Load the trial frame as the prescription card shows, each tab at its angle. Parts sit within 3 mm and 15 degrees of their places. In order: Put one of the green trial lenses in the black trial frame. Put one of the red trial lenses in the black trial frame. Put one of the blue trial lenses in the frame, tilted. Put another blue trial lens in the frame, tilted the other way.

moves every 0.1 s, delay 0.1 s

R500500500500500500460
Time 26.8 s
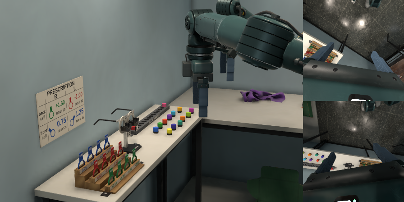C516 R559577605501600500503500400110e610555648 L530580523500600500502500400110e551527451

R499501497500502500460 L500500497
R498501492500504500460e493500499 L500500492e500500497
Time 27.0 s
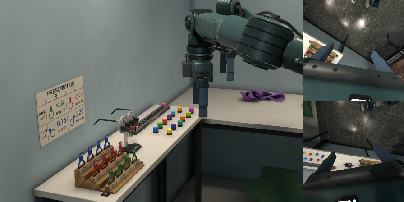C516 R559578604501600500502500400100e609556648 L530580523500600500502500400110e551527450

R498501488500505500460e490499499 L500500489
R498500487500506500460e488501498 L501500488
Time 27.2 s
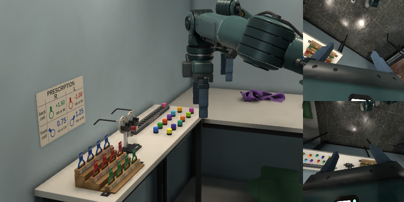C516 R558578602501600500498500400082e608556648 L530580521500600500502500400110e551527448

R498501487500506500460e486502498 L501500488
R497502485500508500460e485501497 L500500485e501499493
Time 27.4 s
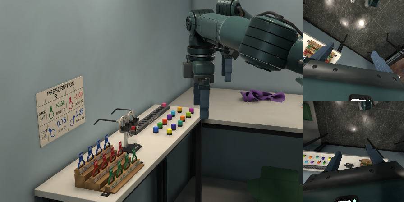C516 R558578599501600500493500400064e605556647 L531580518500600500502500400110e551527445

R495503473500514500460e473502494 L500500475e504503476
R493503461500519500460e459504488 L501500463e508502465
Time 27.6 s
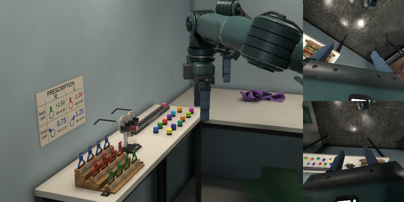C516 R557579594501600500484500401046e599557646 L531580513500600500502500400110e552527441

R491504453499523500467e452501483 L501500455e511503459
R490505450499525500500e453493480 L502500452e514504458
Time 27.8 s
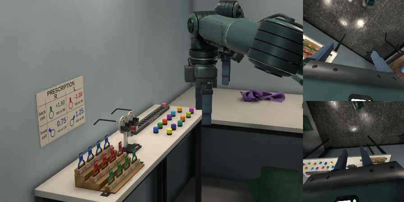C516 R554580581501600500464500407023e589557642 L531580501500600500502500400110e555528432

R490505448499526500500e454483476 L502500451e517506457
R490504446500527500500e456476472 L502500449e520506457
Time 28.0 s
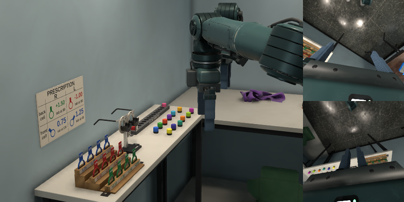C516 R553581573501600500451500413013e579554637 L531580493500600500502500400110e558529423

R490505444500529500500e456477467 L502500447e523508458
R489505443499529500500e457483461 L502500446e525509460
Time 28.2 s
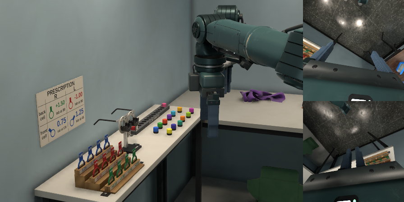C516 R551582561501600501434501425013e569548630 L532580482500600500502500400110e563531414

R489505444499528500500e460489458 L501501447e527510462
R489505445499528501500 L501501449e528510466
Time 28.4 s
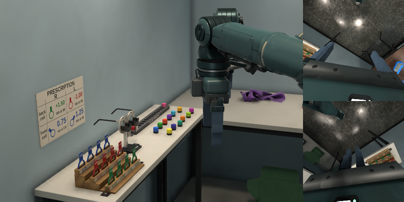C516 R548583546501600501417501444013e561546621 L532580468500600500502500400110e569533405

R490505446499527501500 L502500450e528511470
R490504449499526500500 L502500452e527510474
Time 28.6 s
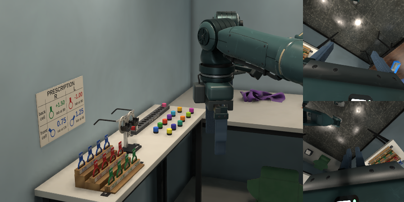C516 R546584535500600501408500461013e554544611 L532580458500600501502501400110e575535399

R491504452499524500500 L502500454
R491504455499522500500 L502500458
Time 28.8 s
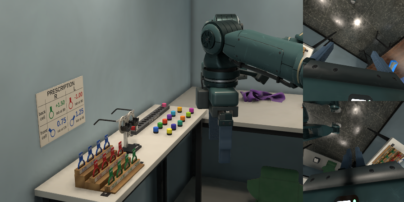C516 R544585525500600501403500477013e549542601 L533580448500600501502501400110e581537393

R492504460499520500500 L501500463
R494503468499517500500 L500500470
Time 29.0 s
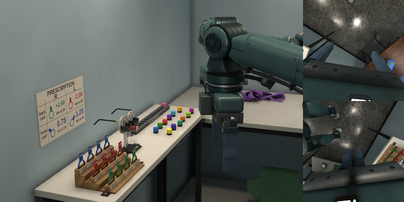C516 R542586517501600501400501492013e546541593 L533580440500600501502501400110e586540390

R497502482499510501500 L500500482
R499500495
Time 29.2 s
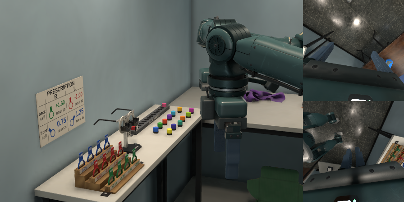C516 R542586514500600500400500497013e545541588 L533580437500600501502501400110e588541388

hold
hold
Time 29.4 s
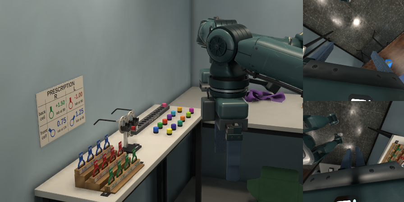C516 R542586514500600500400500497013e545541589 L533580437500600500502500400110e588541388

hold
hold
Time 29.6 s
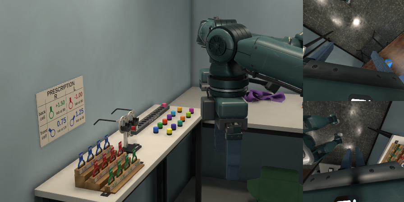C516 R542586514500600500400500497013e545541589 L533580437500600500502500400110e588541388

R500500500 B503499497
B511498491
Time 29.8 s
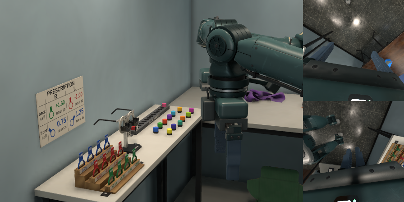C516 R542586514499600500400499497013e545541589 L533580438500600500502500400110e588541389

B523495482
R497501500500500499500 B535492473
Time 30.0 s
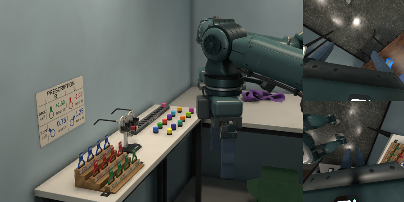C516 R536586518499600500400499501013e542541592 L524580442500600500499500400110e581541390

B545489464
B553487458
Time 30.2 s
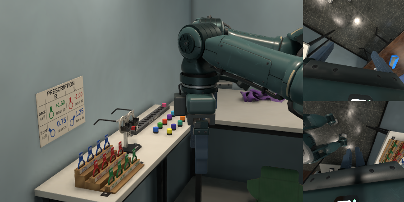C516 R526586526500600500400500506013e537541598 L510580451500600500493500400110e565541395

B559485453
R500501501 B563484450
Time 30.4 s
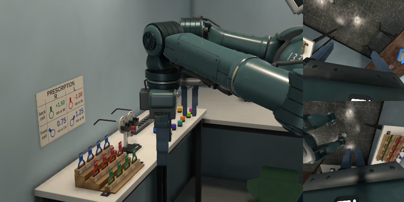C516 R517586534500600500401500512013e531541607 L497580459500600500488500401110e544541403

B564484448
R500500501 B564484448
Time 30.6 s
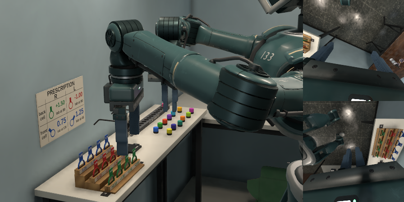C516 R505586546500600500402500519013e524541618 L479580473500600500480500402110e522541413

B562484449
B558485453
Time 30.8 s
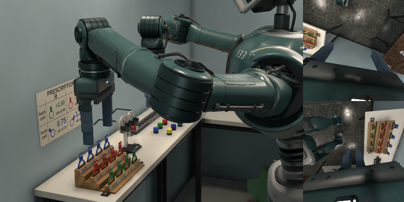C516 R491586561500600500404500528013e519541628 L459580491500600500471500404110e501541425

B551487459
L501499500500500500500 B542490466
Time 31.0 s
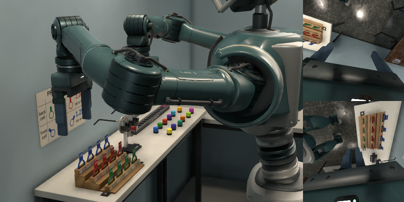C516 R484586572500600500406500534013e515541638 L447580504500600500466500406110e484541436

B532493474
L502499498 B522496483
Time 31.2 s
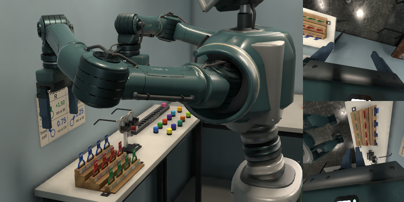C516 R480586577500600500407500537013e513541644 L442580511501600500463500407110e473541444

B510498492
hold
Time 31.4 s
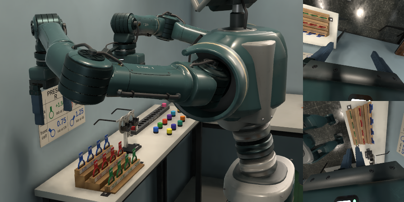C516 R478586580500600500408500538013e512541647 L439580514501600500461500408110e470541446

hold
hold
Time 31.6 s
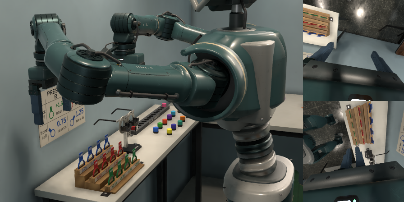C516 R479586579500600500407500538013e512541646 L440580513500600500461500408110e470541446

hold
hold
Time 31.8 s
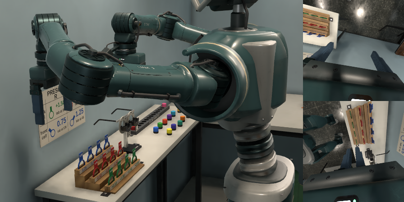C516 R479586580500600500407500538013e512541646 L440580513500600500461500408110e470541446

hold
R500510500
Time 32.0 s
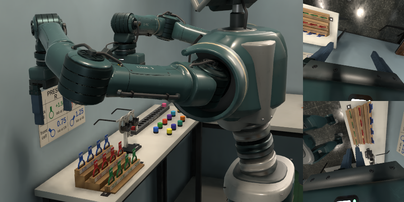C516 R479586580500600500407500538013e512541646 L440580513500600500461500408110e470541446

R499522501
R499537502
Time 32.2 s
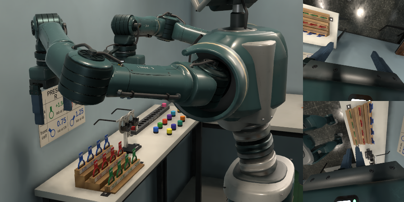C516 R479592580500600500407500538013e512543647 L439580513500600500461500408110e470541446

R498546502
R499552502
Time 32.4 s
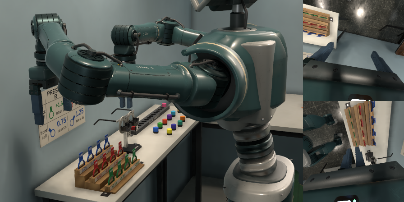C516 R478603580500600500407500538013e511548648 L440580513500600500461500408110e470541446

R498553502
R498553501
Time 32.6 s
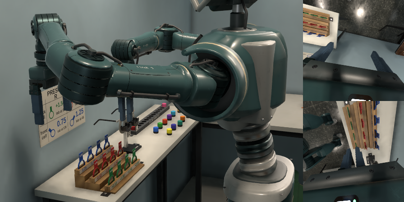C516 R478615581500600500407500538013e511554648 L439580513500600500461500408110e470541446

R498549501
R499539501
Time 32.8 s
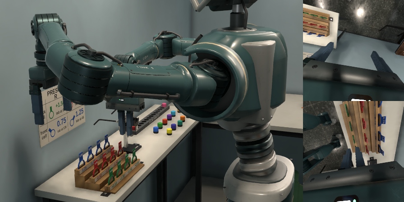C516 R478625581500600500407500538013e511560648 L439580513500600500461500408110e470541446

R500527501
R500513500
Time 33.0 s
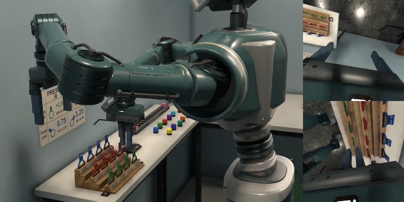C516 R478629581500600500407500538013e511563648 L439580513500600500461500408110e470541446

R500504500
hold
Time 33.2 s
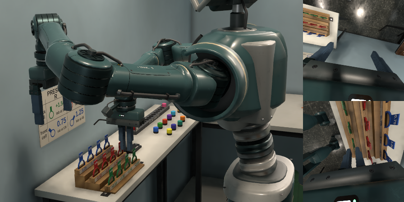C516 R478630581500600500407500538013e511564647 L439580513500600500461500408110e470541446

hold
R500506500
R499513500
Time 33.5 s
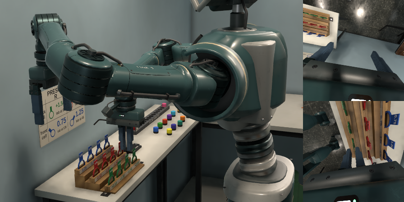C516 R478631581500600500407500538013e511564647 L440580513500600500461500408110e470541446

R499516500
R500513500
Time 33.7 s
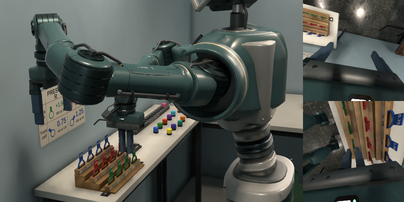C516 R478635581500600500407500538013e511566647 L439580513500600500461500408110e470541446

R500508500
R500503500
